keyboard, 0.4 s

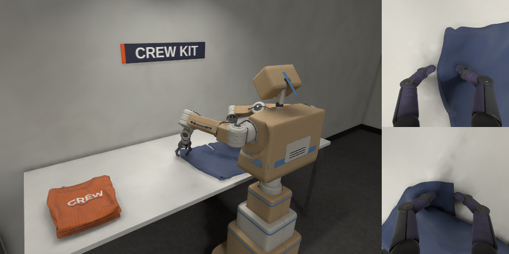R 340 817 1721, 11 96 25, 92 0 -39, 36, tips 0 -27 146, 0 26 146. L -54 817 1499, -15 91 39, 93 -1 37, 40, tips 0 29 146, 0 -28 147. Base. Camera 1633, 0 37 93, 100 -1 0

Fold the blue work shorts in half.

R> a2 r1 w1 x10 thumb 0 6 0 index 0 -4 0 L> d2 x11 thumb 0 -8 0 index 0 5 0
